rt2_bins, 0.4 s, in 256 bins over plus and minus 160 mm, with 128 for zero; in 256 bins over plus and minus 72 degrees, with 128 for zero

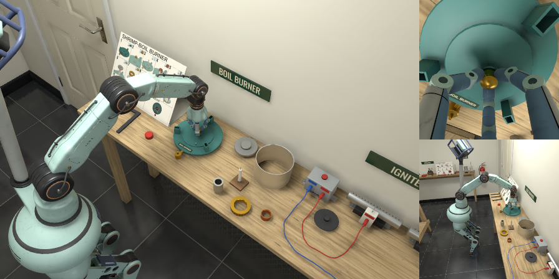R 597 -30 56, 0 -1 -100, 32 -95 1, 17, tips 0 -16 146, 13 9 146, -16 8 146. Base. Camera -105 -920 1330, 42 49 -76, 76 -66 0

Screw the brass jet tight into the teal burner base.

0 128 128 128 128 127 48 250 128 128 128 128 128 128 128 128 128 128 128 128
